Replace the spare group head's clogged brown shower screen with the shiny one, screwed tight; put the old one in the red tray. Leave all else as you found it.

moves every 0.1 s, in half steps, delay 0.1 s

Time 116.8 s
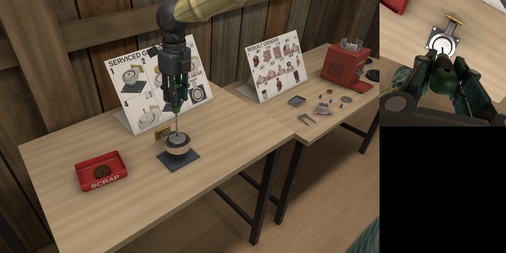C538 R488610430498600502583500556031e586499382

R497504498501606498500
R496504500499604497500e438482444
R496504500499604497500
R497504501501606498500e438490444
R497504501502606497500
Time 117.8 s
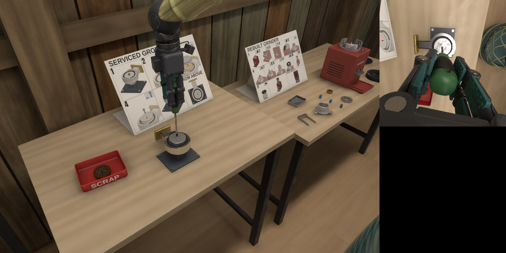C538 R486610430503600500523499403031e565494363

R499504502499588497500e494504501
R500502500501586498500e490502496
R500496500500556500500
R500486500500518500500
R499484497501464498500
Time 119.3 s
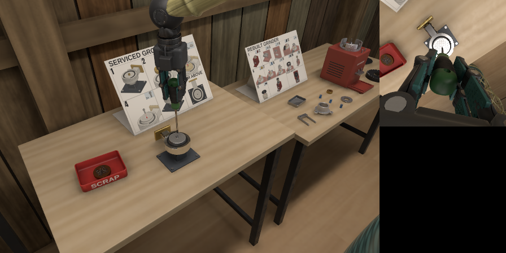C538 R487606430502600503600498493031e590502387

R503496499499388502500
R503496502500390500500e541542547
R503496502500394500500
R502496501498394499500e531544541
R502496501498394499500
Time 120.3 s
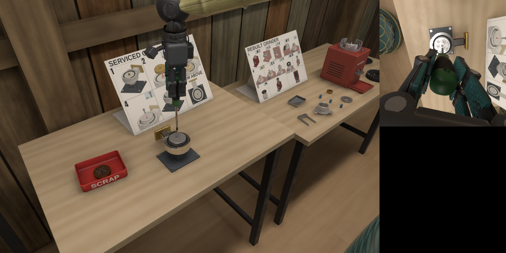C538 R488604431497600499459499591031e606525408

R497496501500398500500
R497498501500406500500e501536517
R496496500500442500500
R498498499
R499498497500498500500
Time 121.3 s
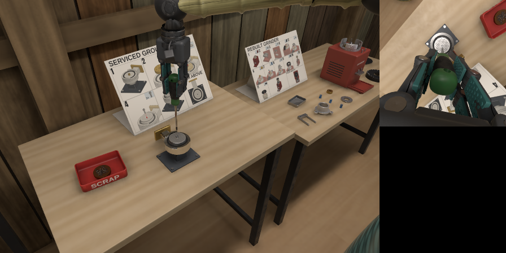C538 R488605431498600497408499538031e606534412

R501518498
R501516498
R499516497500506500500
R501510498500542500500e499494497
R502504497500582500500e501478491
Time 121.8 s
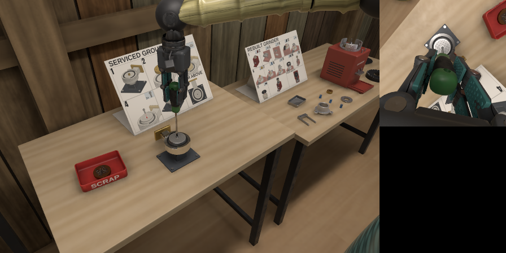C538 R488610431498600497410499544031e606534412

R502504497500600500500
R502504497498604499500e492460479
R502504497499602497500
R500504496499602497500e483460475
R500504496499604497500
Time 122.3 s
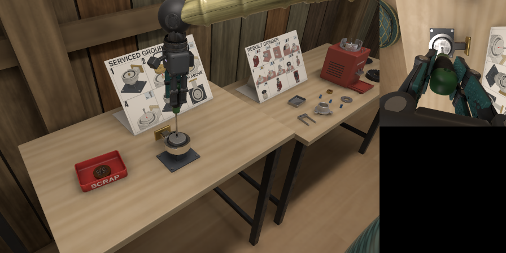C538 R488610430496600500484499599031e604523406

R500504496498606499500e477458469
R500506496500606500500
R498506496499606497500e467458462
R498506496499608497500
R497506498499610497500e457458456
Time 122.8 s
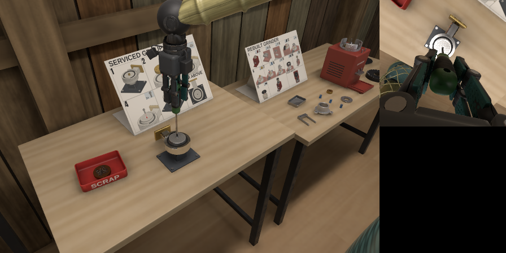C538 R488610429497600503576500565031e597510396

R497506498499612497500
R497506498499612497500e448464451
R496506500499612497500
R497506501499614497500e446474451
R499506502499614497500
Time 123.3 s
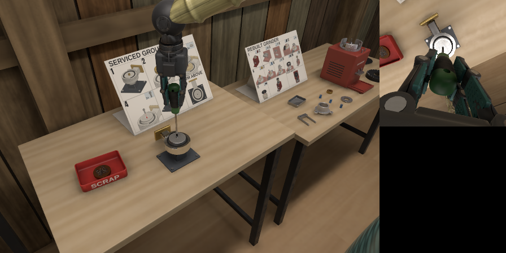C538 R487610429501600503594500465031e585501383

R499506502499612497500e443478448
R499506502500612496500e442484449
R499506502499614497500
R501506503499612497500e446490451
R502506501499612497500
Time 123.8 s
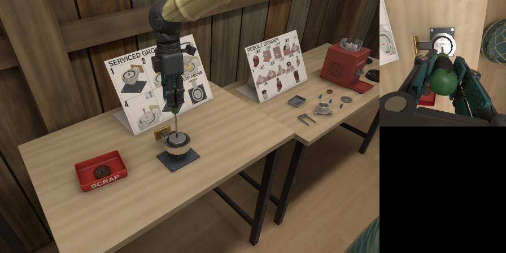C538 R486610430502600500512499401031e571496369

R502502501499598497500
R500494500499554497500
R499486497501502498500e500498496
R500486496501444498500e527500522
R500490496500404500500e543504541
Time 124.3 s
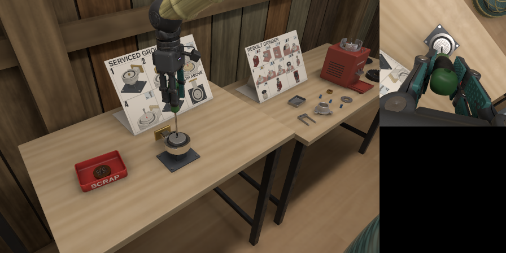C538 R486609430503600498466499406031e568494365

R499494497498390499500e549508550
R499496497498388499500
R502496497497388501500e551516551
R502494497499388502500e554518553
R504494498499388502500
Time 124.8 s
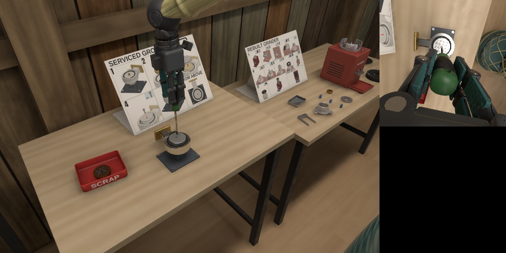C538 R486607429503600501566499425031e582498378

R504496498500388500500e549526550
R502496497500388500500
R503494499498390499500e547534549
R504496500498388499500
R503496502500388500500e541542547
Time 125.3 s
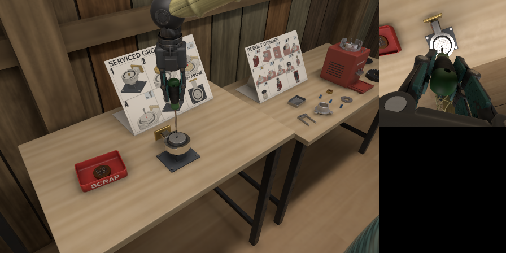C538 R487606429500600503597499523031e595506392

R503496499500392500500
R502496501500394500500e534544540
R501496503500394500500
R501496503498394499500e526546538
R501496503498396499500
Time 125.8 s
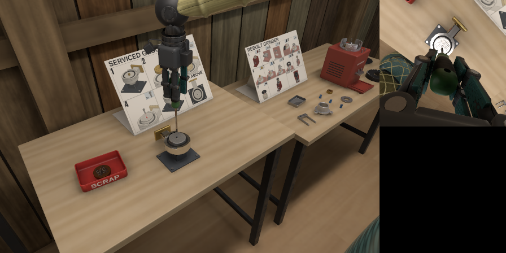C538 R488605430497600502529499596031e604518403

R501498503500398500500e517544530
R497496501500398500500
R496496502500398500500e505540522
R496496502499398502500
R499496502500398500500e503540521
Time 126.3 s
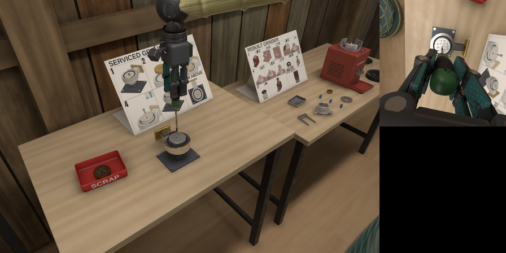C538 R488604431497600498435499576031e607529410

R500496500500418500500
R498500499498460499500
hold
R498498499
R500498500502500501500
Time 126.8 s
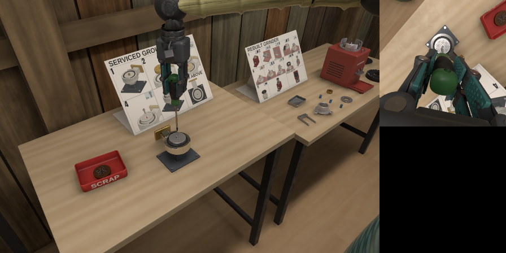C538 R488603431498600496408500538031e606534412

hold
hold
R500514500
R499526502
R499526502499500502500
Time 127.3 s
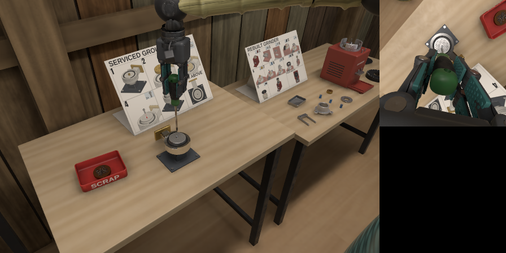C538 R488605431498600497407499538031e606534412

R500518500
R500514500
R500514500500506500500e500510504
R501510498500544500500e501496498
R502504497500582500500e500474488
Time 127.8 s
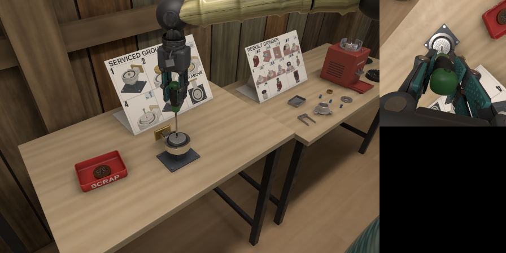C538 R488610432497600497410499544031e607536413

R503504495500598500500
R502504497501602498500e494460480
R500504496501602498500
R500504496501602498500e484456473
R500504496499602497500
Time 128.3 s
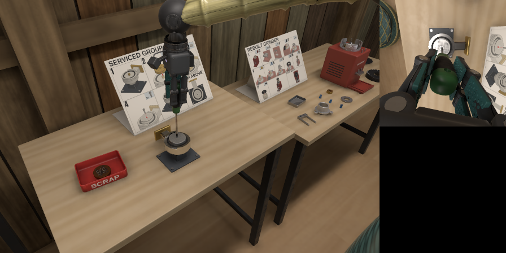C538 R488610430495600501483498599031e605524407

R499504497498602499500e476458471
R498504496499604497500
R498502496499606497500e466458464
R496502495499606497500
R498502496499608497500e458460457
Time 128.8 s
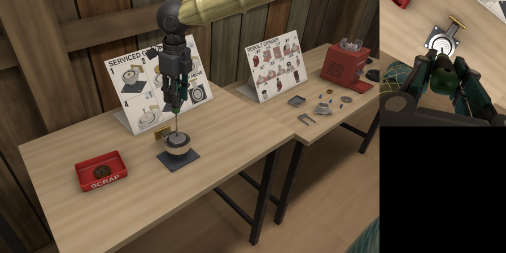C538 R488610430498600504575499567031e598512397

R498502496501610498500
R497502498501612498500e451464455
R496502500499612497500
R494502501499612497500e447472452
R496502502501614498500
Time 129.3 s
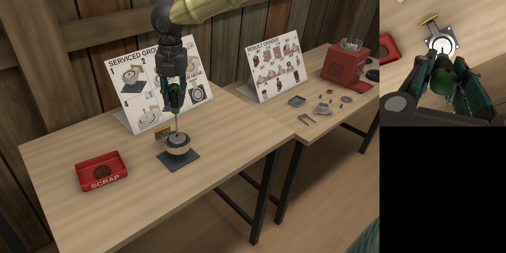C538 R487610429502600503594499466031e586502385

R496502502501612498500e448478451
R498502503501610498500
R498502503499610497500e448484451
R499502502501612498500e449488453
R502502501502612497500
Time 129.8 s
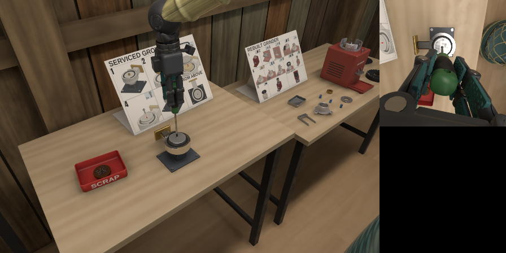C538 R486610431503600499514498401031e573497372

R502500501499602497500e455492455
R500492500499560497500
R499484497501508498500
R500484496501448498500
R500490496498404499500e540506542
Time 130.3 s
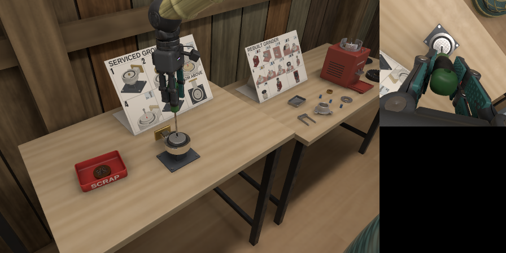C538 R486609431503600498464499407031e569495366

R501494498498390499500e550512553
R501496498500390500500
R502496494499388502500e548516547
R502492494498388499500e552520552
R504494498498388499500e551524551
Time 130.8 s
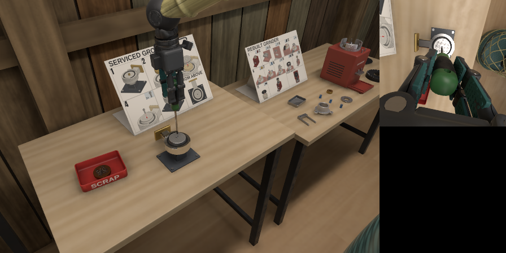C538 R486607429504600502564499424031e582499380

R503496499497388501500
R504498498500390500500e548528547
R504494498500388500500
R504494500498388499500e545536545
R503496502498388499500
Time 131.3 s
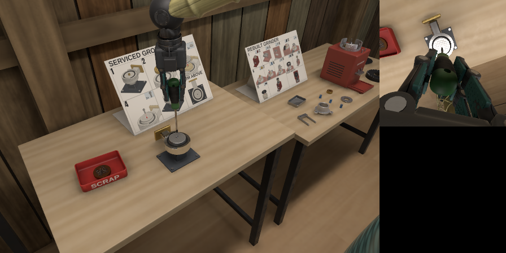C538 R487606429501600504598498521031e595507393

R503498502499390502500e540542545
R502496501499392502500
R503496502500396500500e530544538
R502496504500398500500
R500496504500400500500e520544532
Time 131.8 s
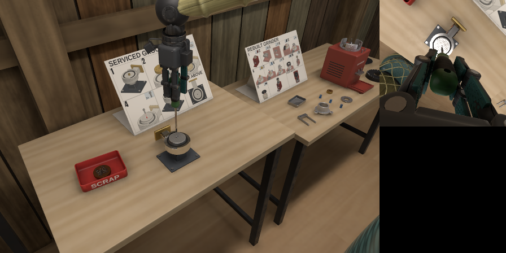C538 R488605430497600502531499595031e604519403

R498494503500398500500
R499496502500398500500e509544527
R499496502500400500500
R498496503500398500500e503542521
R496496502500398500500
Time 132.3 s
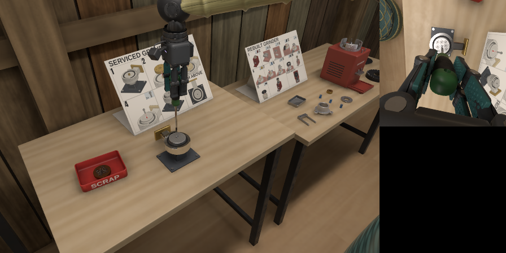C538 R488603431496600498439499579031e607530410

R496498500500410500500e495534516
R497498498500450500500
hold
R500498500
hold
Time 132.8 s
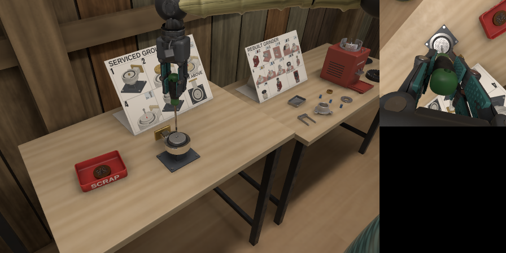C538 R488603431497600497407499538031e607535412

R500504500
R501524498501500498500
R501538498
R500534500
R500522500500512500500e502510504
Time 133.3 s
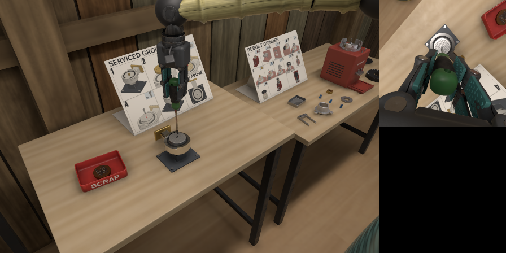C538 R488609431498600497408499538031e606537413

R501510498502552501500e502492497
R502502497500588500500e500472488
R502502497500600500500
R502502497501602498500e491460480
R499502497501602498500
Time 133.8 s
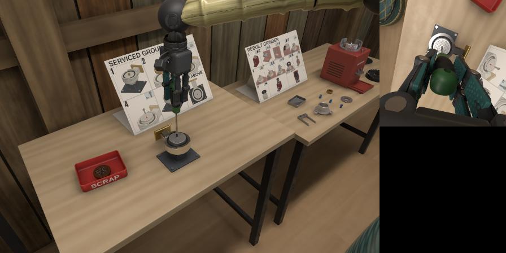C538 R488611431496600499451499587031e607530410

R499502497501602498500e484460476
R499502497501602498500
R499502497501602498500e479456470
R499502497501602498500
R499502497501604498500e469456464
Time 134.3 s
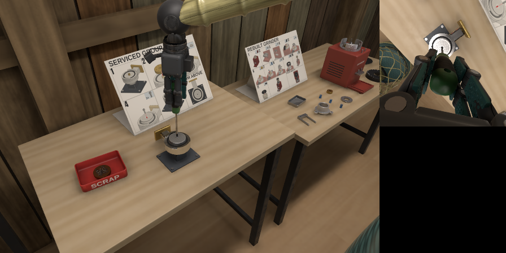C538 R488611430497600502545499589031e602518402

R497502498501608498500
R497502498499612497500e458458457
R497502498499612497500e456462458
R497502498502610497500e455462455
R496502500502612497500
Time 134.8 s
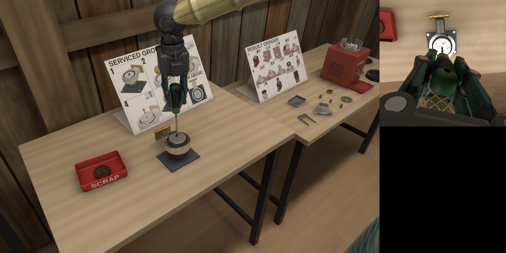C538 R487611430500600502600500505031e592507391

R497502501501614498500e450468452
R497502501501612498500
R498502503501612498500e448474451
R498502503500612496500
R499502502500612496500e448480451
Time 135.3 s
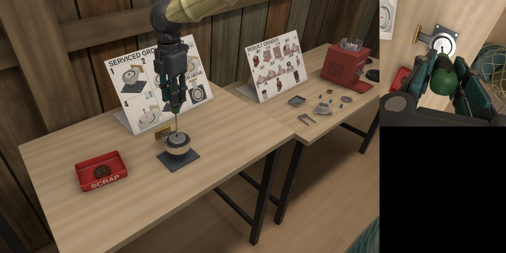C538 R487611430502600500551498414031e579499378

R500502500502612497500
R502502501501612498500e452486448
R501498503501594498500
R500488500502550497500
R498482499502496497500e500494496
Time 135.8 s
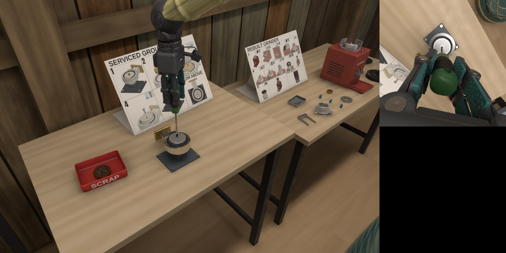C538 R487610431502600497458498409031e569495367

R499484497501438498500e528502527
R502492497498402499500e543510544
R502498497497390501500e547514549
R500496496497386501500
R500494496500388500500e547520549
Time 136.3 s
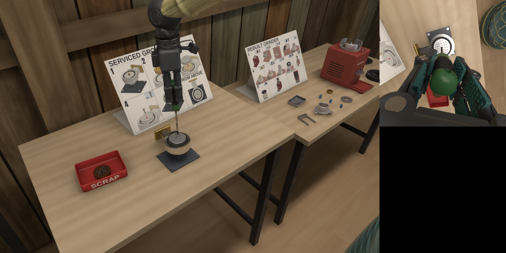C538 R487608430504600499531498405031e579498377

R502494497500390500500
R503494499497390501500e547526546
R504496498498388499500e547530549
R504496498500388500500
R503494499500388500500e543534544
